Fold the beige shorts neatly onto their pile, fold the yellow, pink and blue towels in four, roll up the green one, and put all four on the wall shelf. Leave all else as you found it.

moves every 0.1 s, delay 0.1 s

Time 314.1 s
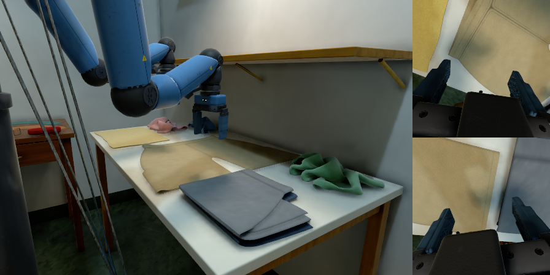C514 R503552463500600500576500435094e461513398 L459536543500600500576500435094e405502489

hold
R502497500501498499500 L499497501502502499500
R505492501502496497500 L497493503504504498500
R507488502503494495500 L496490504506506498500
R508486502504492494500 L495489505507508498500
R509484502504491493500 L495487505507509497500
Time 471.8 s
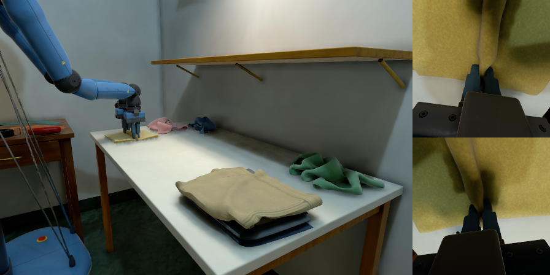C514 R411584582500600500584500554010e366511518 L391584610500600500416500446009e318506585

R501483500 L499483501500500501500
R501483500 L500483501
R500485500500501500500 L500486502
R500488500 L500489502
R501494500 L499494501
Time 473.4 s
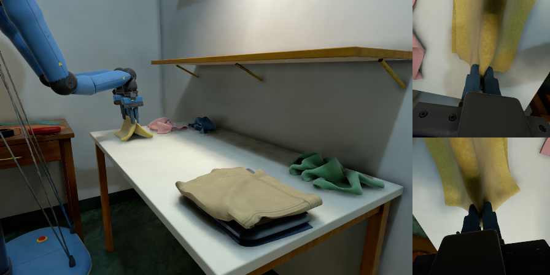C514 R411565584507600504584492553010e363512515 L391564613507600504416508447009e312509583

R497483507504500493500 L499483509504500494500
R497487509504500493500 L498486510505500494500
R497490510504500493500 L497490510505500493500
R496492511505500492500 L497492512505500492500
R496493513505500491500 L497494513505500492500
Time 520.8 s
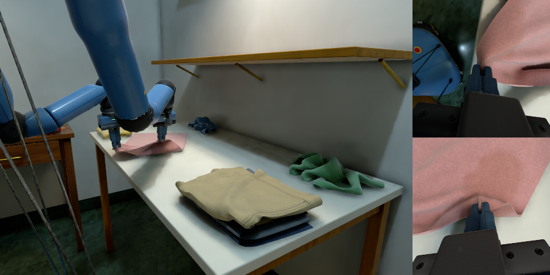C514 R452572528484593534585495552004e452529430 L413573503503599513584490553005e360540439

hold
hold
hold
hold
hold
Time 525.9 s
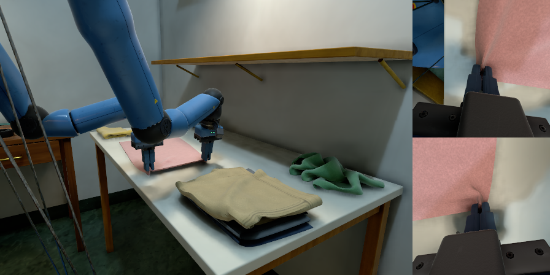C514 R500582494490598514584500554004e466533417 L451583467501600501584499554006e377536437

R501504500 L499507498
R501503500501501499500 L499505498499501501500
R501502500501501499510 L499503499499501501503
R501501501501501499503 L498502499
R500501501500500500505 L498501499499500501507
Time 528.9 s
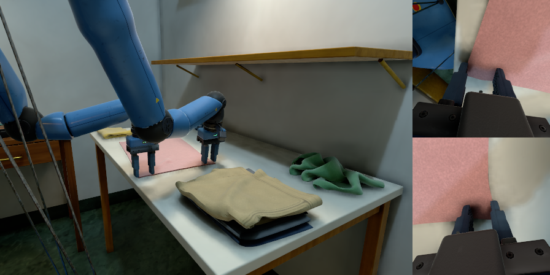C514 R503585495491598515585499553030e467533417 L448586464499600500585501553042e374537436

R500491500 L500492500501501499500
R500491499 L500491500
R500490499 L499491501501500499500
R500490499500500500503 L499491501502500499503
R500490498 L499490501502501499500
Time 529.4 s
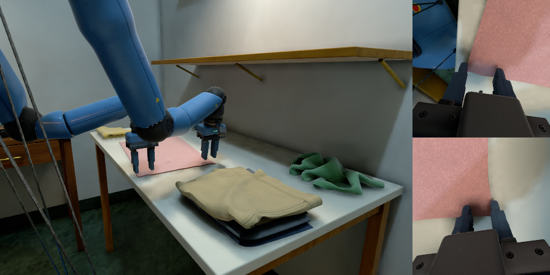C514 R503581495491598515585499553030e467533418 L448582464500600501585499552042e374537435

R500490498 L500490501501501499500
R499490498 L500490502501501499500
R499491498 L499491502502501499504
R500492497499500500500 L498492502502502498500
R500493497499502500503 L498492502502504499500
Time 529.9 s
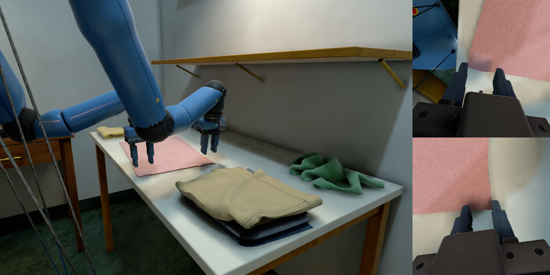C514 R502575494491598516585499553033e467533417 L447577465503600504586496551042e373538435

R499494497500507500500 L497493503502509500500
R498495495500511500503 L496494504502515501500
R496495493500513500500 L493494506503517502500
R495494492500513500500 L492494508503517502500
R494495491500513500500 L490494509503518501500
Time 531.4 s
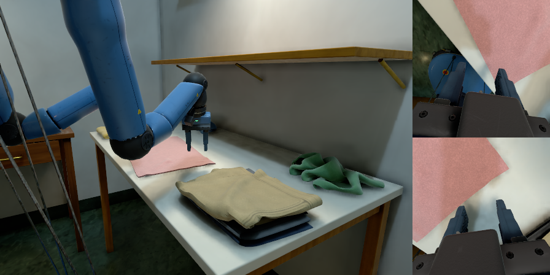C514 R492569479503598518600498496047e456539402 L432569480506599514596498473049e364540435

R493500491500506500500 L490500509501508501500
R496500495500503500500 L495500505501505501500
R498500499
L500500500
hold
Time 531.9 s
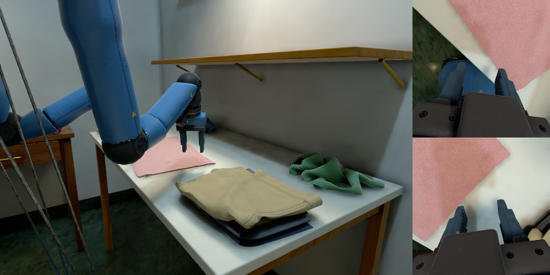C514 R489569476504598517599498487050e454540399 L428569484506599516592500461049e361540434

hold
hold
hold
L500499501
hold
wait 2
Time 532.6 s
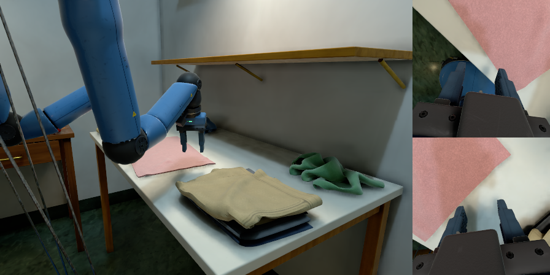C514 R489569476504598517599498487050e454540399 L428569484506599516592500462049e361540435

R500498500 L499498500
R500493500e500493501 L499493500e499493500
R500485500e500484500 L500485500e499485500
R500478499e500479500 L500479499e500479500
R500474499e501478502 L500474499e501479501
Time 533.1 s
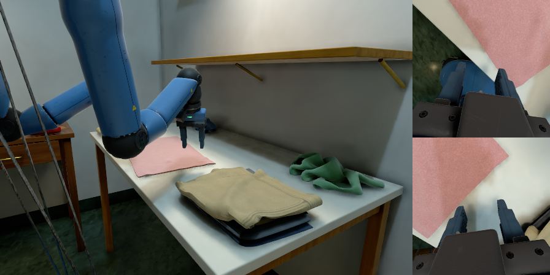C514 R489564476504598517599498487050e454537399 L427564484506599516592500462049e361537435

R500475499e501479502 L500474500e501479501
R500479500e500480501 L500479500e500480500
R500480500e500480501 L500480500e500480500
R500480500e500480501 L500480500e499480500
R500480500e500480500 L500480500e499480500
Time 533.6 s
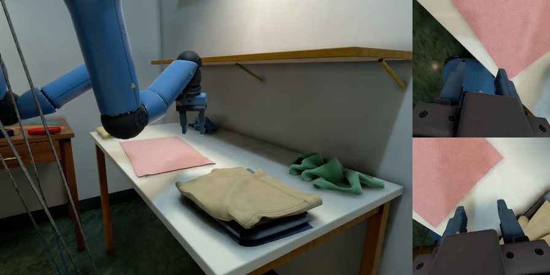C514 R489551476504598517599498487050e454526399 L427551484506599516592500462049e362526435

R500481500e500480500 L500481500e499480500
R499480500e500480500 L500480500e499480500
R499483500e499480499 L500483500e498480499
R500490500e499484498 L500490500e497484498
hold
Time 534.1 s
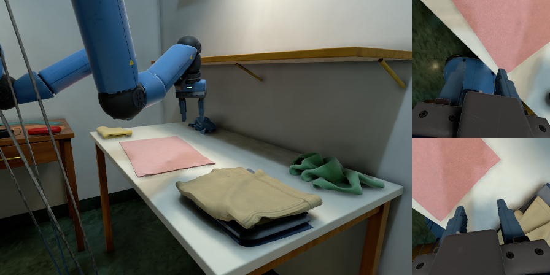C514 R489541476504598517599498487050e454515399 L427541484506599516592500462049e362515435

hold
hold
R500499500
hold
B502501502
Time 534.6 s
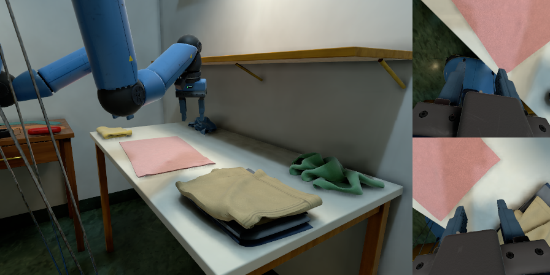C514 R489541476504598517599498487050e454513399 L427541484506599516592500462049e361513434

B507503507
B513506513
B520509520
L499501503 B526512526
B531514530
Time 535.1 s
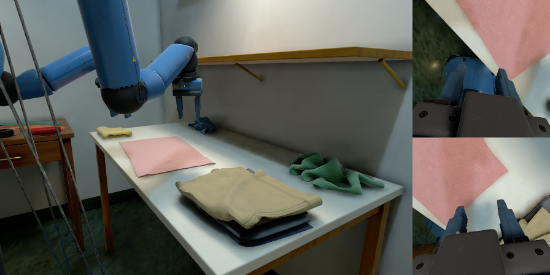C514 R484541487503598518600498492050e453513407 L422541493505598517594501466049e359513439

B533515533
B533516534
B532515533
B530514531
B526512527
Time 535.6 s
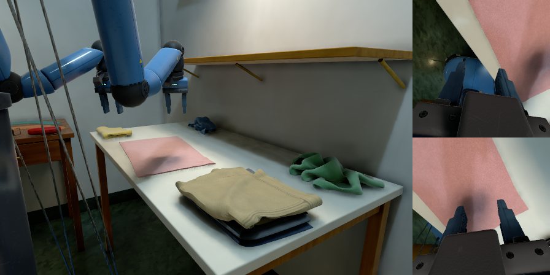C514 R469541519501598518600498504050e449513434 L407541517503599517598500478049e352513454

B520510521
B514506515
B507503507
hold
hold
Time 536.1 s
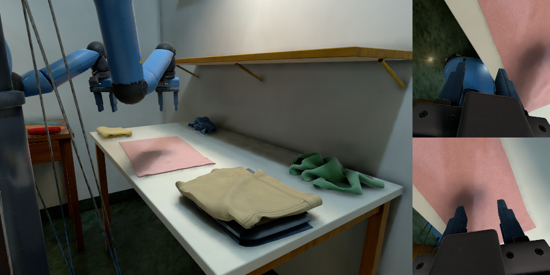C514 R461541533500598517599498510050e445513449 L399542527502599517599500484049e346513463

hold
hold
hold
hold
hold
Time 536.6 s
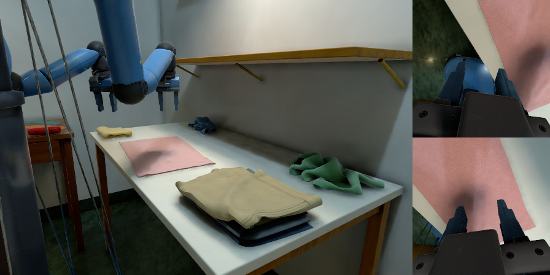C514 R461541532500598518600498510050e445513449 L399541526502599517599500484049e346513462

hold
R502503499500503500500 L504502497500503500500
R503507501499507501500 L508506496499506501500
R504509502499509501500 L510508496498507501500
R505509503499509501503 L511508497498508501503
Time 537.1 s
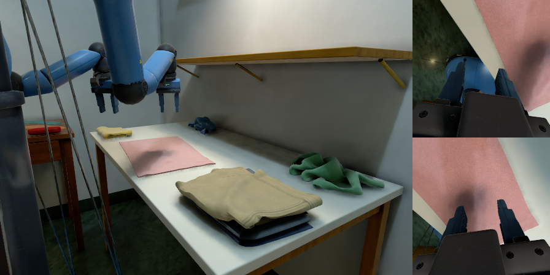C514 R462543532501599517600499503050e445513449 L402543525502599516598501478049e347513462

R505511502498510501500 L511510496499509501500
R505511502498511500500 L512510494499510501500
R506511502499511500500 L512511494498511501500
R507512503499512501505 L513511494498511501500
R507513504498513501500 L513512495498511501500
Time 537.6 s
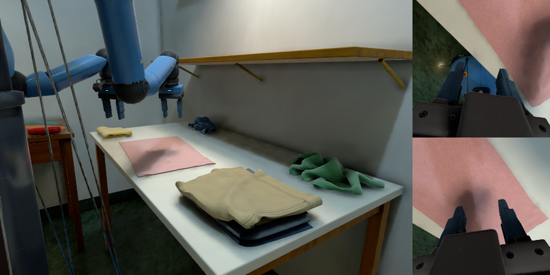C514 R465549533502599514599500483055e445512450 L408549522503599512592502460052e349512463

R507514504498514501500 L513513495498512501500
R508514505498515501500 L512514495498513501500
R509514505498515501500 L512514495498513501500
R510514506499516501500 L511514495497513501500
R511515506499518502500 L511514495497513501503
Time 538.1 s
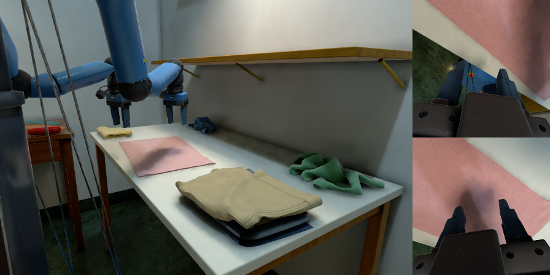C514 R470557536503600509590501456055e447511454 L415557519503600507580502440052e352511465

R512515507498519502500 L510515495498514501500
R512514509498519501500 L509516496498514501500
R512514508498518501500 L508516497498513501500
R511514508498518501500 L507515498498513501504
R510514507499518501500 L506515498498513501500
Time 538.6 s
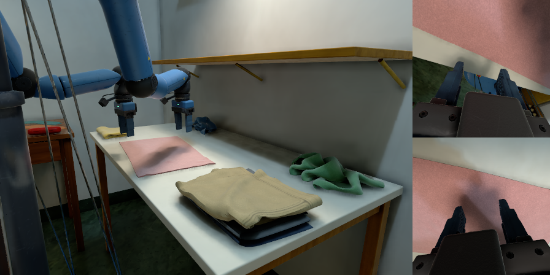C514 R476566540503600504569501428055e450509461 L420565517501600503562501421056e356510467

R508514505499517501500 L506515498498512501500
R506514504499515501500 L505515498499509501500
R504514503499512501500 L504514499500505500500
R503513502499507501500 L503513500500503500500
R502512501500503501500 L503513500500502500500
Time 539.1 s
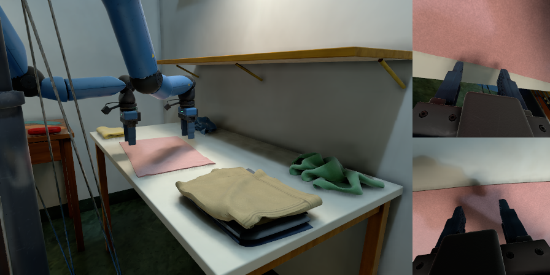C514 R480574543501600501546500411055e453507467 L423574517500600500548500412056e359509468

R502512501500502501500 L502513499500502500500
R502512501 L501513499500502500500
R501511501500501500500 L502512500500502500500
R500510500500501500500 L502510500500502500500
R500509500500501500500 L501509500500502499500
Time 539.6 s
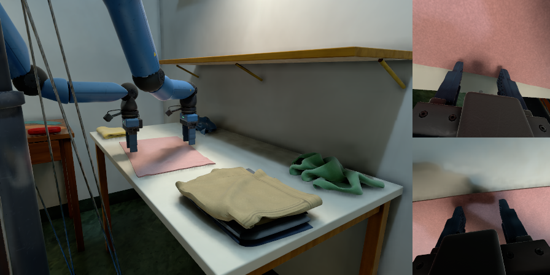C514 R481581544500600500544500410055e454505470 L424581517499600500544500410056e361508470

R500508500500501500500 L500508500
R500504500500501500500 L500505500
L500501500
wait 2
R500500500
R500501500 L500501500
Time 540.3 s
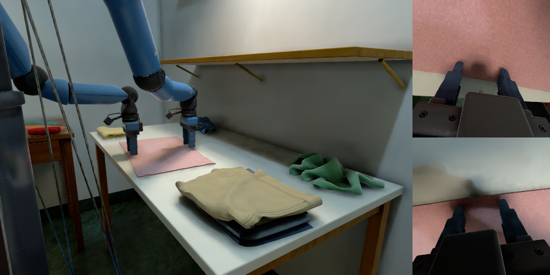C514 R481583543500600500542500409055e455505470 L424584517500600500543500410056e361508470

R500502500 L500503500
R500503500 L500503500
R500503500 L500503500
R500503500 L500503500
R500503500 L500503500
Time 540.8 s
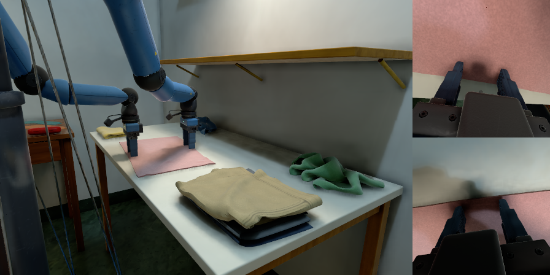C514 R481585544500600500542500409055e455504471 L424585517500600500543500410056e361508470

R500503499 L500503500
R500504499 L500504500
R500504499 L500504499
R500504500500500500492 L499505499500501500490
L499505500500501501490
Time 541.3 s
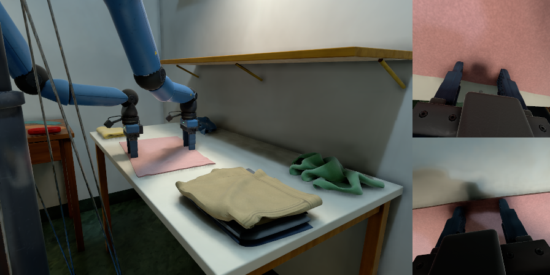C514 R481586544500600500542500409055e455504472 L424586517501600500543500410056e362508470

L499505499500500501490
hold
R500503499500500500504 L499504500499500500495
hold
R500504500499500501493 L499504500500500500494
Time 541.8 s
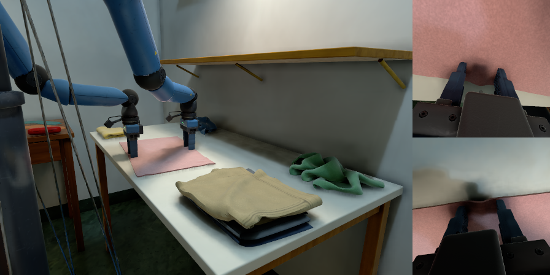C514 R481586544501600501542500409047e455504472 L424586517501600500542500409047e362508471

hold
R500504499500500500500
L499505499
hold
hold
R499504500500500500493 L499505500499500501492
